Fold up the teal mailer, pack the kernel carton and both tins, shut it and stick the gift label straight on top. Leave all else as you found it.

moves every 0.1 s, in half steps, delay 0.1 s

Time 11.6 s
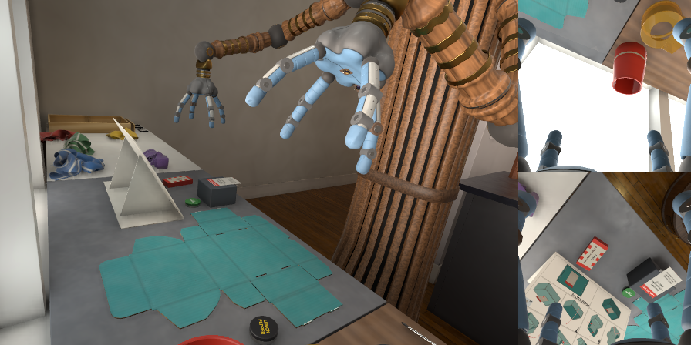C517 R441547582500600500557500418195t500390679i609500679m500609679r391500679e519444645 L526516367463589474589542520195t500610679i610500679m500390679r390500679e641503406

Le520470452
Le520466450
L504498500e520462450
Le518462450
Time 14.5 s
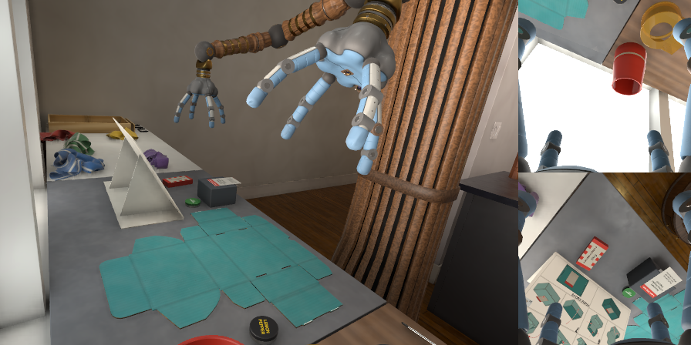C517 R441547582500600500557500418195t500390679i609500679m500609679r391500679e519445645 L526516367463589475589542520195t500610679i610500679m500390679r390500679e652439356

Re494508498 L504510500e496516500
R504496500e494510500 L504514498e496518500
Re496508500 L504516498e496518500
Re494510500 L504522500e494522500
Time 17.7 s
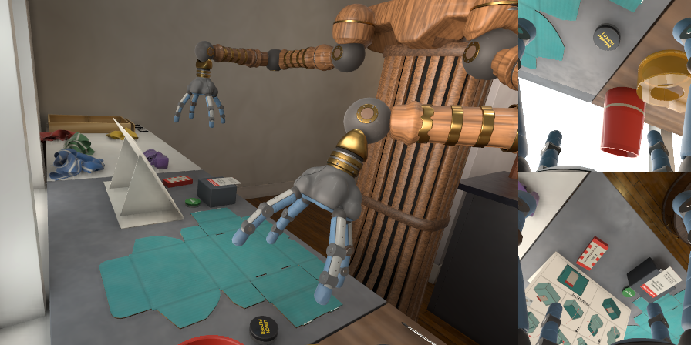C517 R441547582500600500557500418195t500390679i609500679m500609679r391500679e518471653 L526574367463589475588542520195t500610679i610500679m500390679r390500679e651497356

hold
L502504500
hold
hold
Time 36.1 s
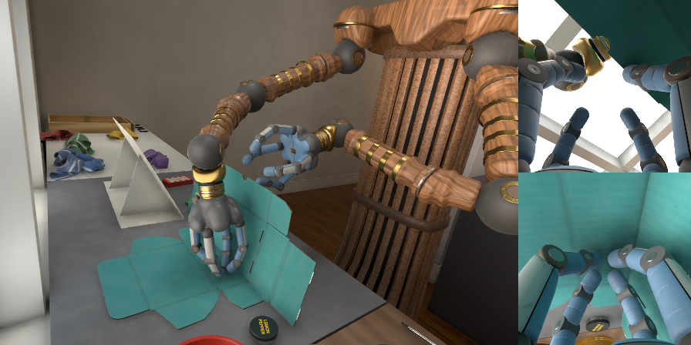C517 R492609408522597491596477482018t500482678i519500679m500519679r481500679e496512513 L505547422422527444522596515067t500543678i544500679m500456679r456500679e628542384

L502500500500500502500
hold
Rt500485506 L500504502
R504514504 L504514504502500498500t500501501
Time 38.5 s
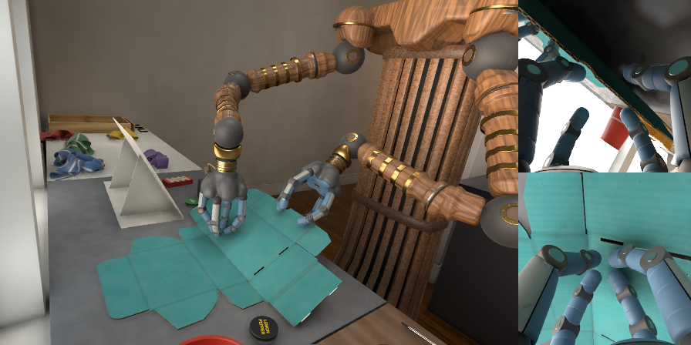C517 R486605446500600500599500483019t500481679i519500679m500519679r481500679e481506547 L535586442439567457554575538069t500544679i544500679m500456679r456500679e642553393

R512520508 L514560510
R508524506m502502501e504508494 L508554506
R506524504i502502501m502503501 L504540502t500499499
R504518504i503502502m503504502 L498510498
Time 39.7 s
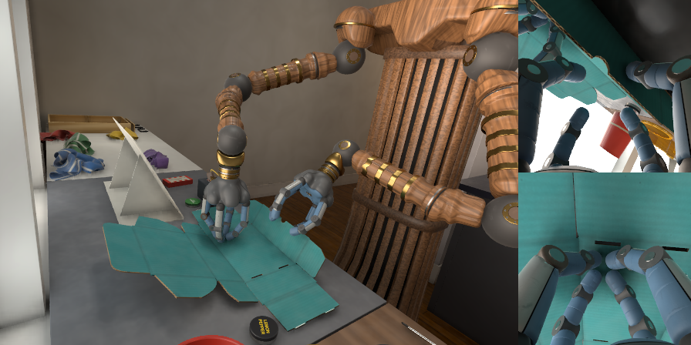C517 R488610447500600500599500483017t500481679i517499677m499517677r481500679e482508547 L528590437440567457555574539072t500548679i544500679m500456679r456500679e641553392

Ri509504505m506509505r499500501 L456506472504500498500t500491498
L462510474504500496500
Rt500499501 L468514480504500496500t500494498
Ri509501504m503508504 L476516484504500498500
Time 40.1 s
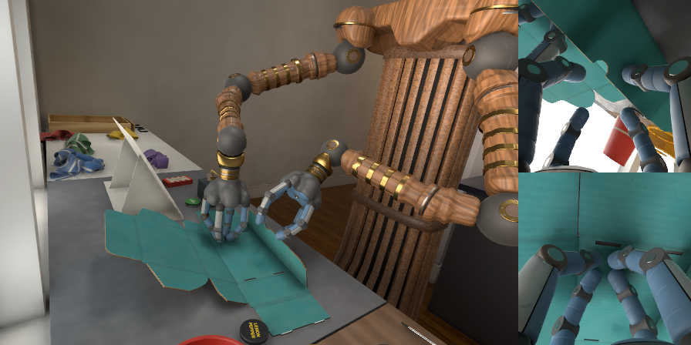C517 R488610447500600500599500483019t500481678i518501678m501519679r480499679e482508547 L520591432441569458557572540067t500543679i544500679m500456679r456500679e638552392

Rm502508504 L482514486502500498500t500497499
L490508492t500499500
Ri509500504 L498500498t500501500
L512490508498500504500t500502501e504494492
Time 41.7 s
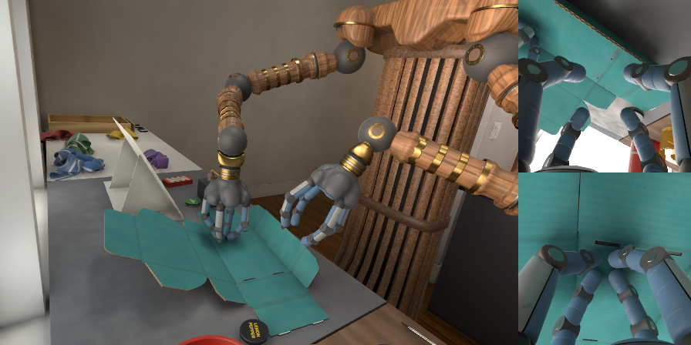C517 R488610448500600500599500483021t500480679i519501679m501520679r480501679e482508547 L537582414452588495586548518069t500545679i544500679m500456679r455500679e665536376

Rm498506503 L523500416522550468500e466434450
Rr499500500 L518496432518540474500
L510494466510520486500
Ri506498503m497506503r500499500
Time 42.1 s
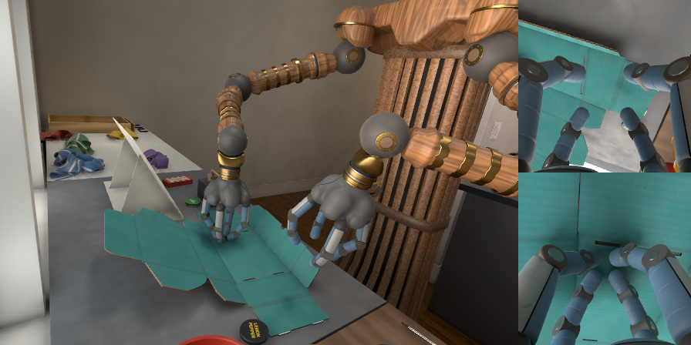C517 R488610447500600500599500483021t500480679i522500679m501520679r480501679e482508547 L544583396479595524596524488069t500545679i544500679m500456679r455500679e661526368

hold
Ri505498503 L500498502498500500500
L488518488498504500500
Rm497506503 L466554464500512500500
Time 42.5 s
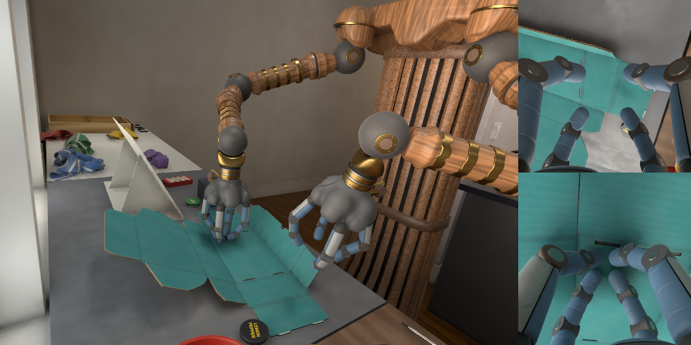C517 R488610448500600500599500483021t500480679i521500679m501520679r480500679e482508547 L544582395482595525596522486069t500545679i544500679m500456679r455500679e661525367

Ri505499503m498505503 L448582444500518500500
L442590434500520500500
Ri504499503 L452582448498516500500e434502504
L476562476
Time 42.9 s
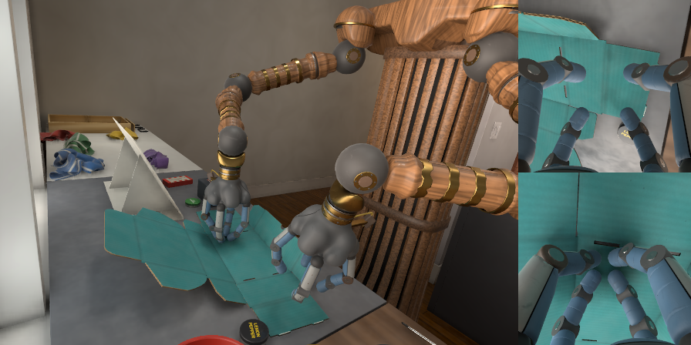C517 R488610448500600500599500483020t500480679i521499679m500520679r480500679e482508547 L534598384485595528594522475069t500545679i544500679m500456679r455500679e649526368

L496542494
L502528502
R504512504i504500503 L506518506
R506512506500496500500 L512516512500496502500t500502500
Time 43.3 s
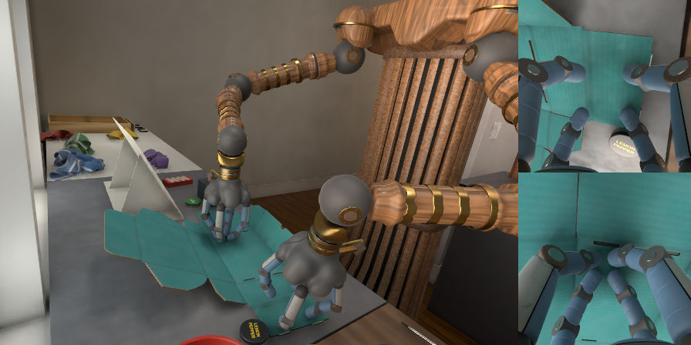C517 R488610448500600500599500483020t500480679i520499679m499520679r480500679e482508547 L531607381487595528593522472068t500543679i544500679m500456679r456499679e644528370

R510512510500494500500 L522514522500494502500t500504501
R516512514500492500500i506501503 L532512530502492500500t500506502r499504501
R520512518500492500500m502506503 L538512534504492500500t500508503r498506501e538518510
R522512518500492500500i508502503m503507503 L542512538504490500500t500509503
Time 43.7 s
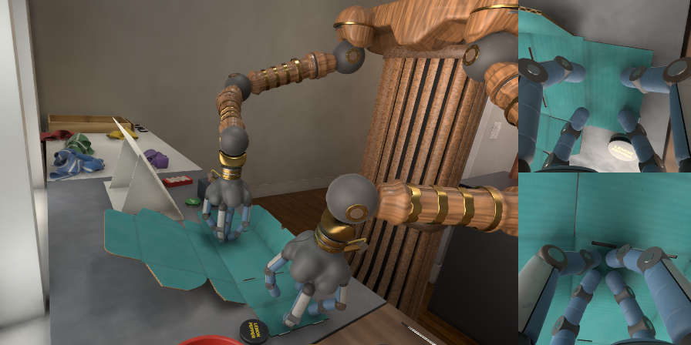C517 R489610449500600500599501487019t500480679i517498679m496519679r480500679e482507548 L535608383485595525594522475064t500539677i544500679m500456679r457496678e650530371

R522512518500490498500i508503503m504507503 L542510538504490500500t500511504r497507502
R522512518500490498500m505507503 L540512536504490498500t500512504r497507502
R520512516500492498500t500501500i508503503m505507503 L536512532504492498500r497507502
R516512514502492498500i508503503 L530510528504492498500t500507502r495506502
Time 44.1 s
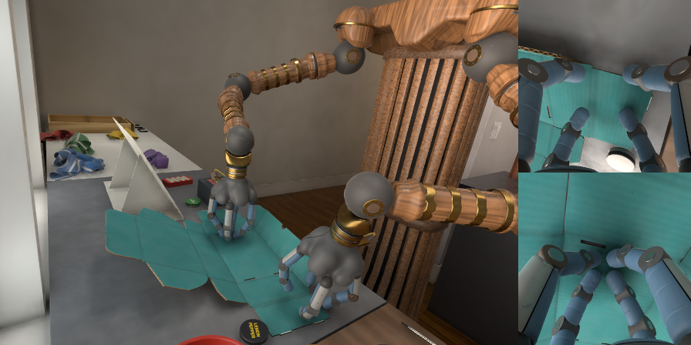C517 R493610452499600500600501494020t500480679i519499679m498519679r480500679e481507551 L543608389482595524596522481068t500543678i544500679m500456679r458498678e660533373

R514500512m504507503 L524512522r495507502
R514472512500498500500m504507503 L514512514r495507502
R508456508 Lr493506503
R502470504t500499500i497499499m499497499
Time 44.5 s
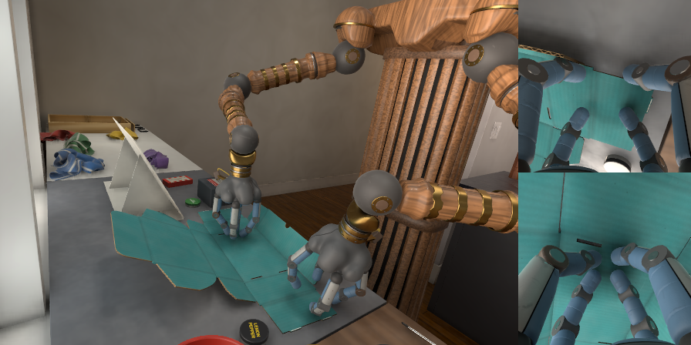C517 R496608454500600500600500497024t500481679i525502681m502524681r480500679e481506552 L547608393482595524596522484068t500544678i544500679m500456679r458500678e664535375

R502492502i494498498m498495498 Lr493506503
Ri494498497m498494497 Lt500506502r492506503
hold
Rm499498499
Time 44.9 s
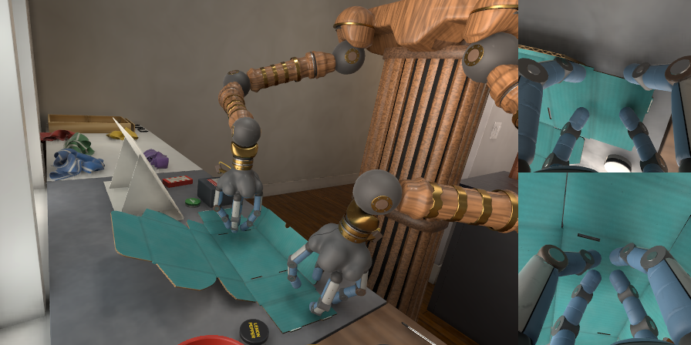C517 R496604454500600500600500497022t500480679i521500680m501521680r480500679e480505553 L547608393482595524596522484069t500545679i544500679m500456679r457500678e664535375

Lr491506504
R502500500
Lr490506504
Lt500505502
hold
Lr489505504
R502500498t500498500i503500500m500503500r498500500
R512498484500506500500t500492500i508500500m500508500r492500500e504502476 L504514506504498500500t500504502
R524496466500514500500t500487500i513500500m500513500r487500500e506502462 Lr488505504
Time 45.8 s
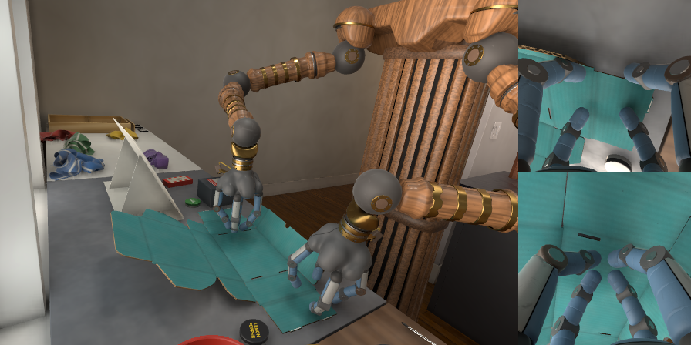C517 R496604454500600500600500497020t500480679i520500678m500520679r480500679e480505553 L547608393482595524596522484070t500545679i544500679m500456679r457500678e664535374

R532496456500516500500t500484500i517500500m500517500r483500500
R532498456500516500500t500483500i519500501m500519501r481500501 Lt500504501
R530498456500518500500t500482500i519500501m500519501r481500501 Lr487506504
R530498456500518500500t500482500i519500500m500519500r481500500
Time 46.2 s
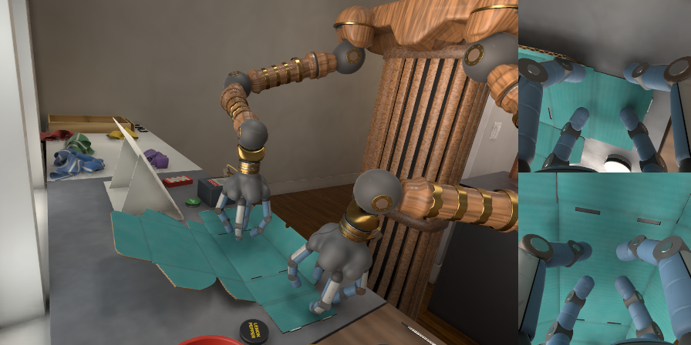C517 R502604445500600500599500486055t500462679i537500678m500536679r464500679e482506544 L547608393482595524596522484069t500545680i544500679m500456679r457500679e664535375

R530496456500516500500t500482500i519500500m500519500r481500500
R528500460498516500500t500482500i519500500m500519500r481500500
R518514474t500482500i519500500m500519500r481500500e512508470 Lt500503501r486506504
R506530492t500483500i519500500m500519500r481500500
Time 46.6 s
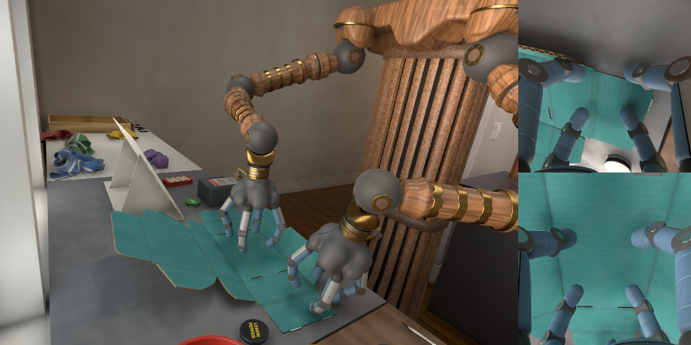C517 R508604435500600500596500473100t500439679i559500679m500559679r441500679e485509534 L547608393482595523596522485070t500545679i544500679m500456679r457500679e664535375

R500532502500500500500t500483500i519500500m500519500r481500500 Lt500503500r486506503
R502526504t500483500i519500500m500519500r481500500 L504512504r485506503
R504514504t500487499 L502504498
R506504506 L500490488
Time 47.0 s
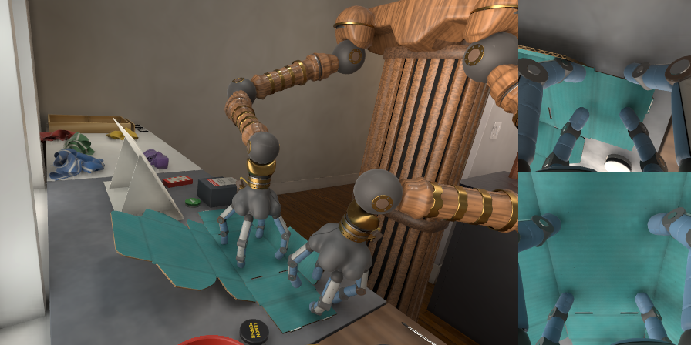C517 R509610434500600500596500472145t500417679i582500679m500582680r418500679e487512532 L547608393481595524596523485070t500546679i544500679m500456679r456500678e665535375

R510504508t500497500i504500500m500504499r494501499 L496478480t500500501
R514504510i504500499m500502499r495501499 L494470482t500498500r491502502
R518502514500496500500 L498476496t500497500r505497500
R520502518500492500500i503502500r498502500 L506488508t500498499r511495498
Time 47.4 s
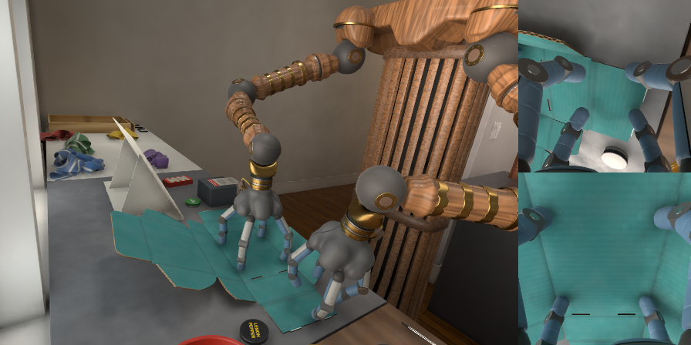C517 R510610435500600500596500472160t500410679i588499679m500589679r410499679e487512533 L546605390482595525596522485072t500548680i544500679m500456679r443506681e664533373

R522502522500490500500i501501500r500501500 L510496514500498500500r512495497e502496498
R524502524500488502500r502500500 L512498514
R522502522500488502500 L512500514500498500500
R520502518500488500500m502501500r502500500 L510500514
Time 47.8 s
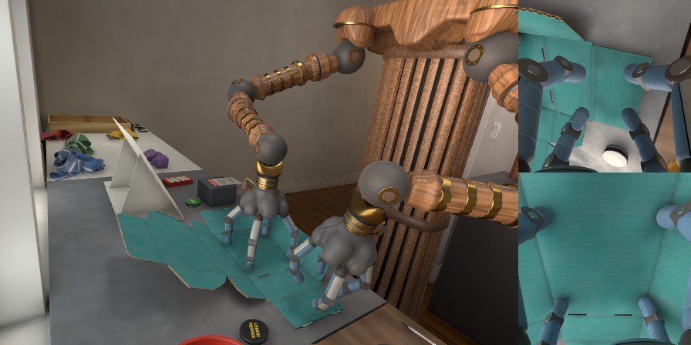C517 R515610438500600500598500479160t500410679i590500679m499589679r408500678e487512535 L548603391482595525597522486070t500545679i544500679m500456679r454500679e665532373

R512502514 L506510510
Ri500500501m503502501 L502524506
L500526504
Ri499500501 L500522502
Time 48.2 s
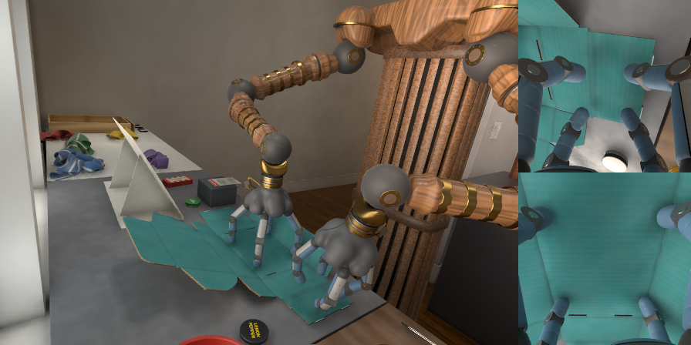C517 R517610440500600500599500483160t500410679i591500679m499589679r409500678e486512536 L549605393481595525597522487070t500545679i544500679m500456679r455500679e667534374

R498502500i499500500 L500516502
R496502498 L500518502
R496502498
L498516502t500502502r499502501
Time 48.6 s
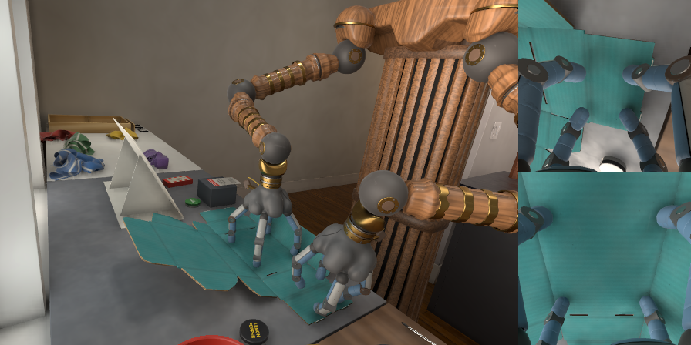C517 R517610440501600500599499483161t500410679i590500679m501590679r409500678e486512536 L550608393482595525597522487067t500543677i544500679m500456679r456498678e666535375

R498502500i499500500m501501500 Lt500503503
Rm500500499 Lt500504503r499504502
R498496502i498499500r501500501
R500460502e490476498 Lt500505503
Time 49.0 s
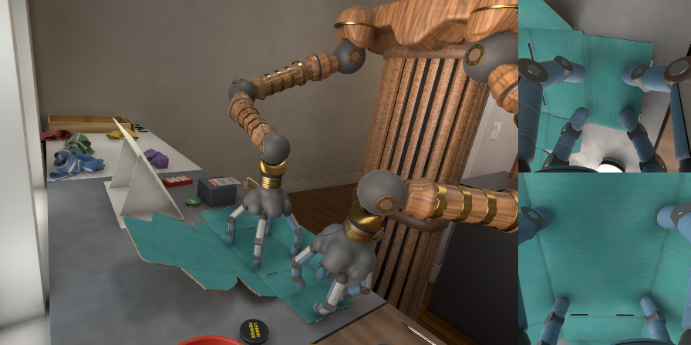C517 R517610440501600500599499484161t500410679i591501679m501591679r410500678e487512536 L550608393483596524597520487066t500542678i544500679m500456679r456498678e666535375

R502418502m499500500e480454502 Lt500505503r498505502
R502394502i501500500e478446502 Lt500506503
R496394500i501500500m499499500e480448500 Lr497505501
R470410486498500502500e484452496 Lt500506502r497505501
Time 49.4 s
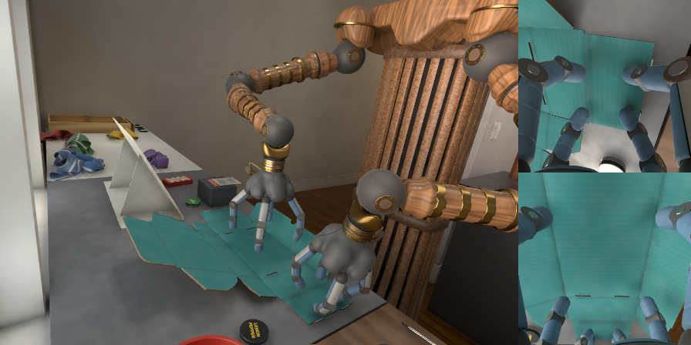C517 R517596440500600499599500484161t500410679i589500679m501591679r410500679e483505537 L549608393483596524597520487067t500543679i544500679m500456679r457498679e665534375

R442430468496500506500e490458488
R422452456496500508500e496466482 L498518502502500504500t500507502r497506501
R414470453496500508500e498472482 Lr496505501
R410480451494500508500e500478478 Lr496505501
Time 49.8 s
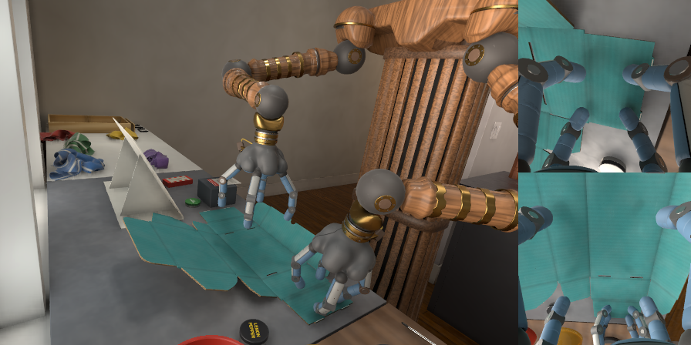C517 R505580434496600497599504484160t500410679i590500679m500590679r411500679e480495535 L549608393483596524597520487068t500544679i544500679m500456679r457499679e665534374

R410480451492502508500e502484478
R410478451492502510500e504484476 Lt500507503r495505501
R410480451492500510500e506484470
R410480451492500510500e506482470
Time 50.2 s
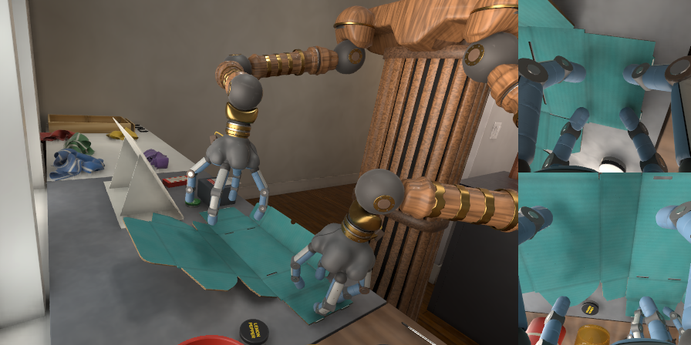C517 R486576423490599493598508483160t500410679i590500679m500590679r411500679e481491530 L549608393484596524597520487068t500544678i544500679m500456679r456500678e665534374

R410480451492502512500
R410488451494502510500
R410500449494500508500 Lt500508503r495504502
R414516447e530506438 Lr494504502
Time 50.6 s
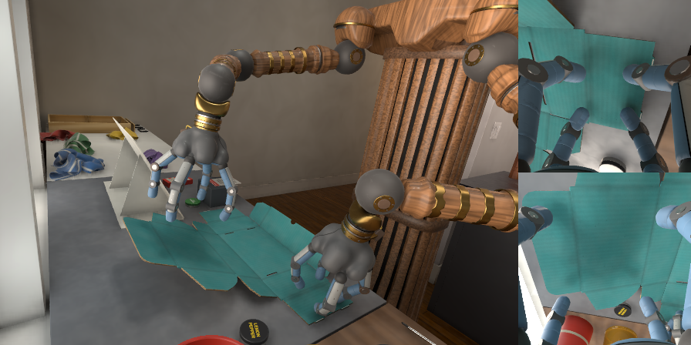C517 R465572412484598489597513482160t500410679i590500679m500590679r411500679e483488522 L549608393484596524597520487068t500544678i544500679m500456679r456501678e665534374

R422528448e540512428
R450524466498502504500e532512448
R482512488
Lt500508504r494503503
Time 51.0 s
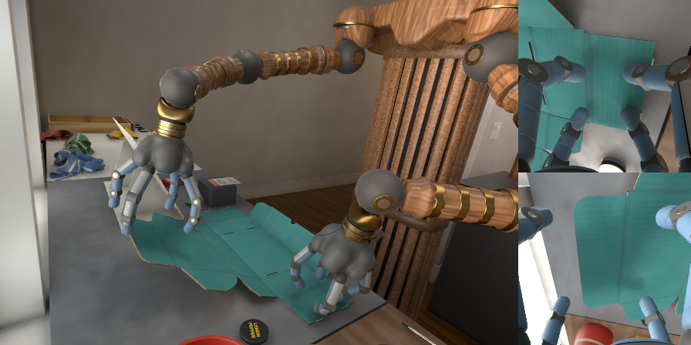C517 R449577402483598488597514482160t500410679i590500679m500590679r411500679e489490509 L549608393484596524597520487068t500544678i544500679m500456679r456501678e665534374

Lt500509504r493503503
hold
Lt500509503
hold
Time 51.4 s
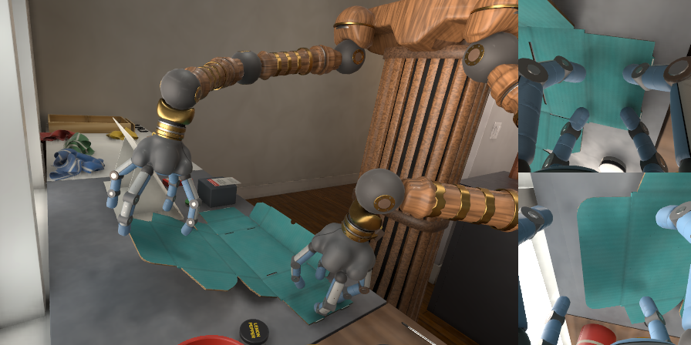C517 R449577402482598488597516481160t500410679i590500679m500590679r411500679e489490509 L549607393484596524597520487068t500544679i544500679m500456679r456501679e665534374

R500500500
R500500500 Lt500510503r492502502
hold
hold
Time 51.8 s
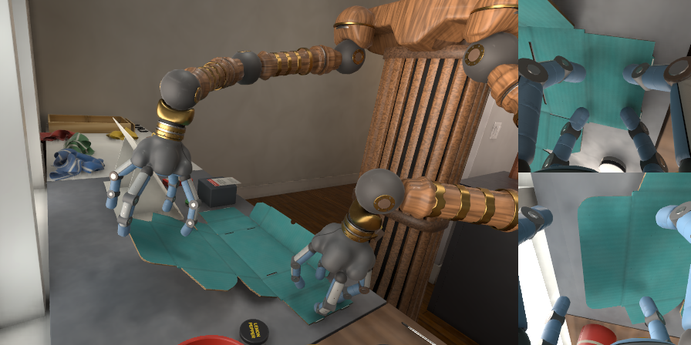C517 R449577401482598488597516481160t500410679i590500679m500590679r411500679e489490509 L549607393484596524597520487068t500544679i544500679m500456679r456501679e665534374

R498528500504500494500
R498554500508500488500
R502562502 Lr491502502
R504552506
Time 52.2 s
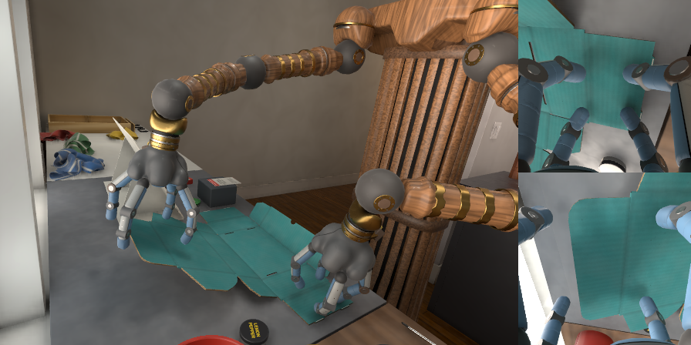C517 R449585401487599491598511482160t500410679i590500679m500590679r411500679e493493504 L549608393484596524597520487068t500544679i544500679m500456679r456501679e665534374

R506528510 Lt500510503
R510508512 Lr491501503
R510494510
R512490508
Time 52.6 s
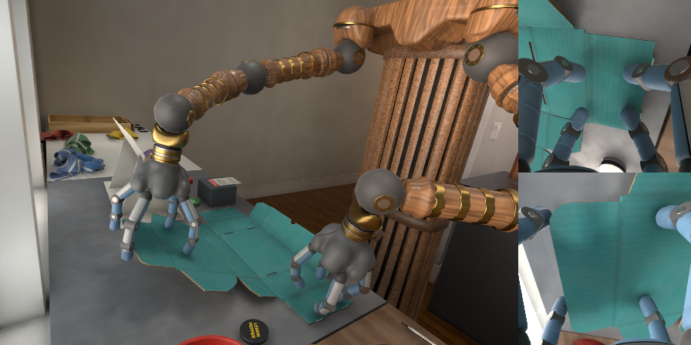C517 R450590403487599491598511482160t500410679i590500679m500590679r411500679e494497504 L549608393484596524597520487068t500544679i544500679m500456679r456501679e665534374

R510480508e492488508 Lr490501503
R512472510502500498500t500501500e492484508 Lt500510503
R518456514504500492500r500500499e490476504 Lt500510503r490500503
R526442518508500488500 Lt500510502
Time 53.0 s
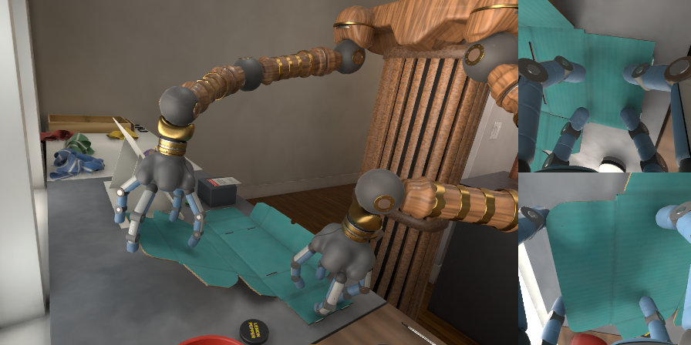C517 R453585404487599492598511482161t500409679i590500679m500590679r410499679e491494508 L549608393484596524597520487068t500544679i544500679m500456679r456501679e665534374

R530432522510500486500
R534432524510500486500 Lt500509502r489500503
R540432528508498488500t500502500
R540438530506500490500e484470518
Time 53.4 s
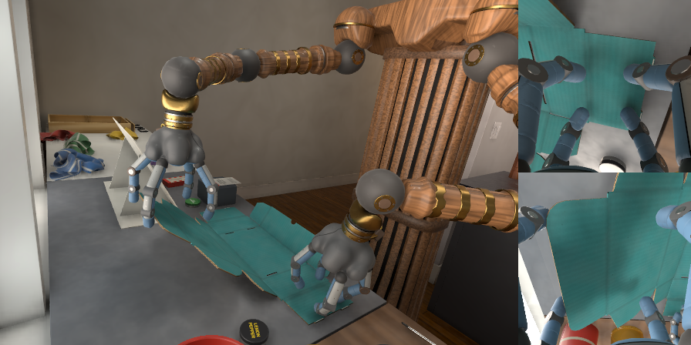C517 R460571409496600498598503482161t500409679i590500679m500590679r410499678e488488511 L549608393483596524597520487069t500544678i544500679m500456679r456501678e665535374

R526462520504500494500r500501501e492478506 Lr489499503
R510488508e502496494 Lt500509503r488499503
hold
hold
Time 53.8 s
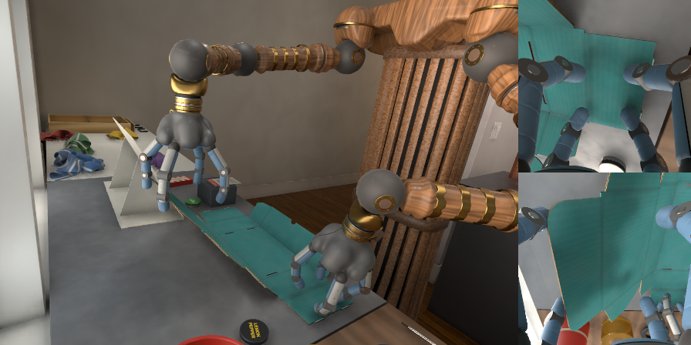C517 R465564412499600499598501482159t500411679i590500679m500590679r410500679e485484515 L549608393483596524597521487069t500544678i544500679m500456679r456501678e665535375

R500500502 Lt500509504
hold
R500498504 Lt500508504r487499504
R500498506
Rt500499500
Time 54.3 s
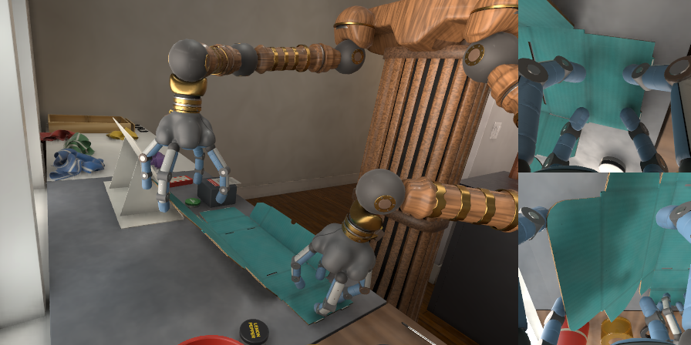C517 R465564412500600500598500483159t500411679i590500679m500590679r410500679e485484515 L549608393483596524597520487068t500543678i544500679m500456679r456500678e665534374

Lt500509503
hold
hold
R516476512t500506500i495500500m500493500r505500500
R532452526t500511500i489500500m500488500r510500500
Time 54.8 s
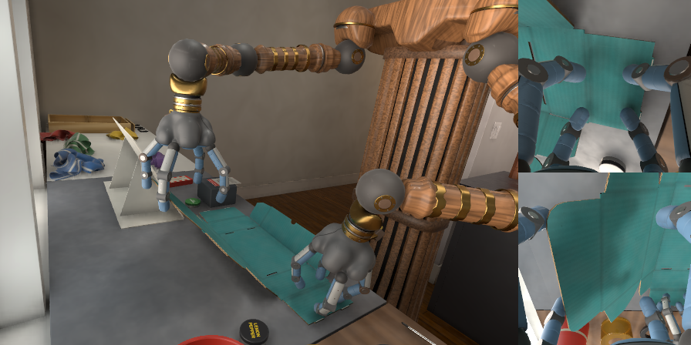C517 R465564413500600500598500482160t500410679i590500679m500589679r410500679e485484515 L549608393484596524597520487068t500543679i544500679m500456679r456500679e665534374

R544442536t500499500i488500500m500487500r511500500
R550448538t500495500i488500500m500487500r511500500e482478536 Lt500509503r487499504
R558464542t500494500i488500500m500487501r511500500e484484536
R564480546i488500500m500488500r498500500e486496536
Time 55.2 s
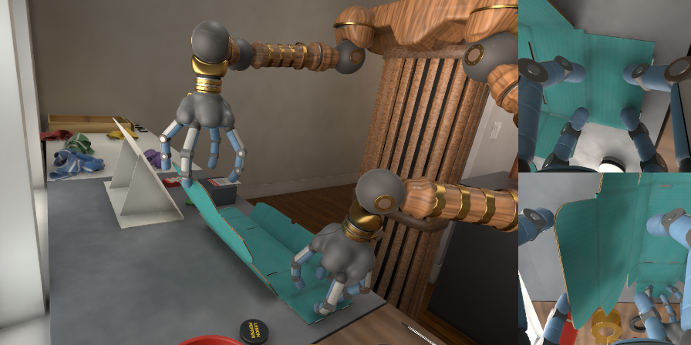C517 R475552420499600499598501482144t500411679i576500679m500574678r422500679e481479524 L549608393483596524597520487068t500544679i544500679m500456679r456500679e665534374

R574480552502500496500i488500500m500488500e486498542
R584474559i489500500m500495500e486494544
R590478563502500498500i495500500m500495500 Lr486499504
R594488565t500503500i499500500m500499500
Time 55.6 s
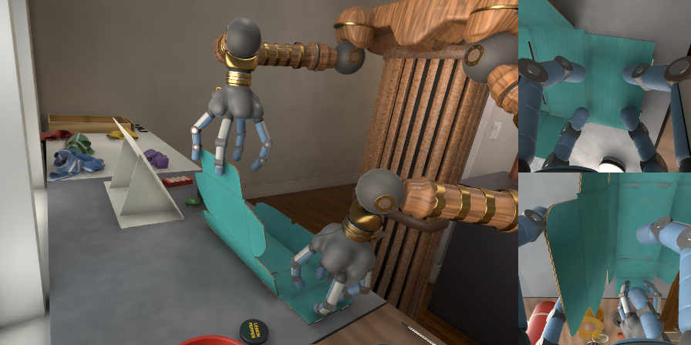C517 R489548430499600499598501482133t500410679i564500679m500563679r419500679e477478534 L549608393483596524597520487068t500544679i544500679m500456679r456500679e665535374

R592500565t500519500i486500497m500484497r517500499e494510532
R588508563t500531498i470500491m500469491r535500496e496514528
R590518563t500536496i460500486m500460486r547500492e498520524
R592528563t500523496i472500489m500472489r534500493e500528520
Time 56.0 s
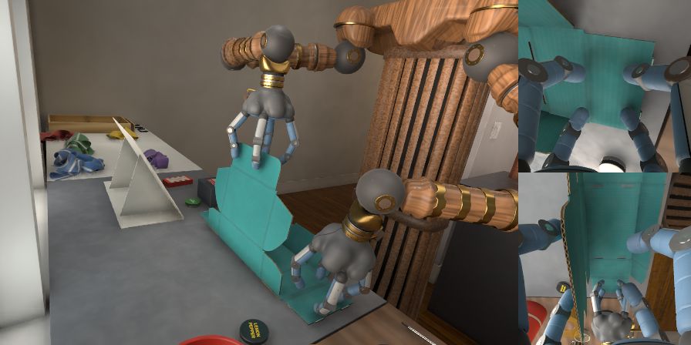C517 R511548445499600499598501482088t500434678i543500674m500541674r439500678e476479543 L549608393483596524597520487068t500544679i544500679m500456679r456500679e665534374

R582534557t500500501i524500507m500525507r494501502e500528518
R548522534t500492503m500535512r479501506
Rr474501506
Rr483501503
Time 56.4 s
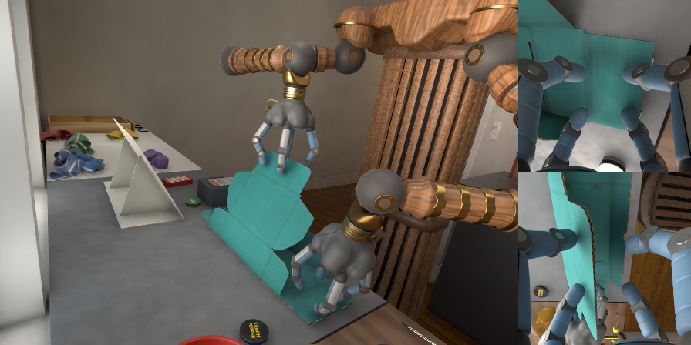C517 R525553455499600499598501482085t500443678i548500676m500547677r447500677e476484546 L549608393483596524597520487068t500544679i544500679m500456679r456500679e665534374

R500500500500500500500r495500501 L500500500500500500500
R502500502r504500499 Lt500510502r485499504
Rr507500499 Lt500506501
Rr506500499 Lt500503500r491500502
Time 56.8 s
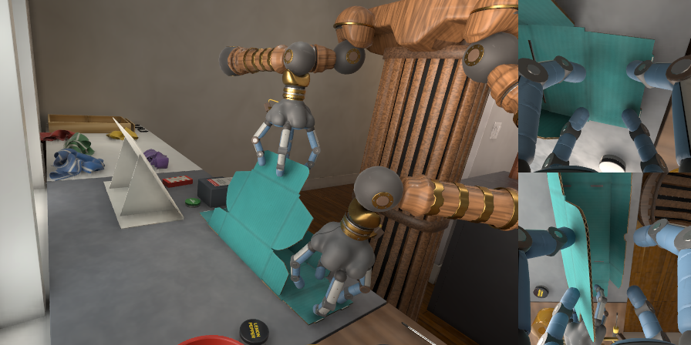C517 R525553455499600500598501482099t500440679i559500678m500559679r436500680e476484546 L549607392484596523597519487074t500550680i544500679m500456679r451499681e664534374

Lt500501500r492500502
R504500504 Lt500501500r493501501
R520510514 Lt500499500
R540524530500500498500 Lt500498500r494501501
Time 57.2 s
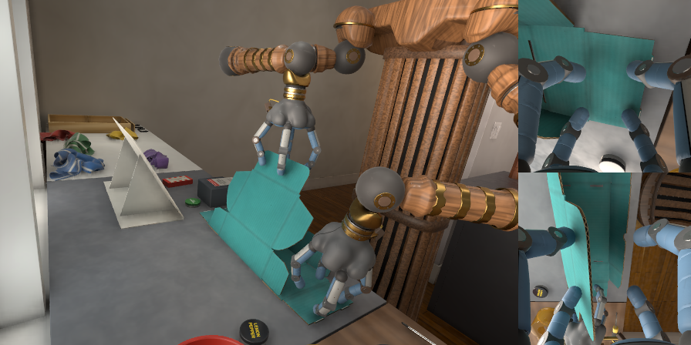C517 R526553455499600500598501482100t500440679i560500678m500559679r439500679e476484546 L549607392483596523597520487074t500550680i544500679m500456679r451499680e665534374

R560544544 Li499500500m500501500r499501500
R572560552 Lt500494498i494500498m500506498r509502497
R566568548r501500500e510542502 Lt500490497i489500496m500511496r516502495
R552568540
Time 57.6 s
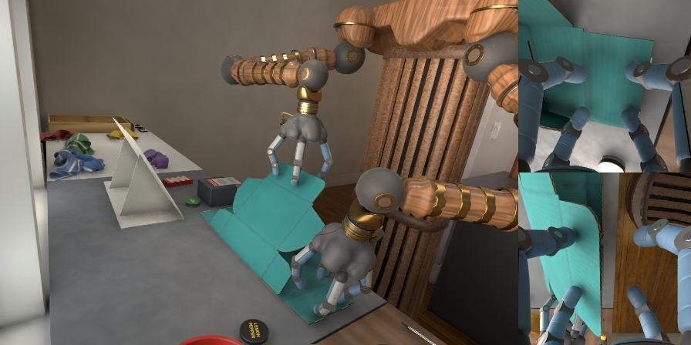C517 R539564464500600499598500482100t500440679i560500678m500559679r440500679e477491548 L549607392484596523597520487067t500545679i541500678m500459678r455500679e665534374

R538560530r502500500 Lt500501501i505500502m500494502r497500501
R526548522 Li509500503m500491503
R514528514 Lt500506502
R502506504 Lt500505502
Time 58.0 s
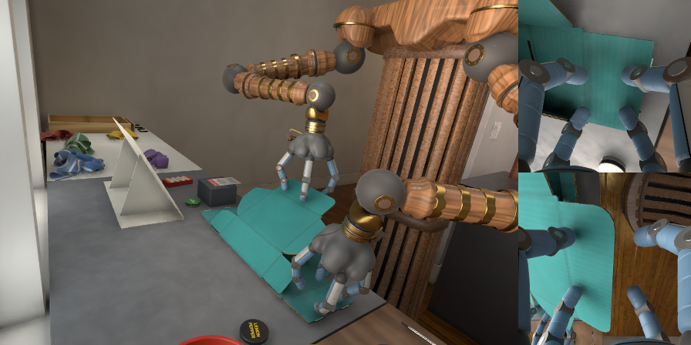C517 R546575469500600499598500482100t500440679i560500678m500559679r440499679e479499548 L549608392483596524597520487062t500541678i541500678m500459678r460500678e665534374

R476466484r502501499 Lt500505501r496500501
R448430466
R434412456 Lr499500500
R430410452 Lt500504501
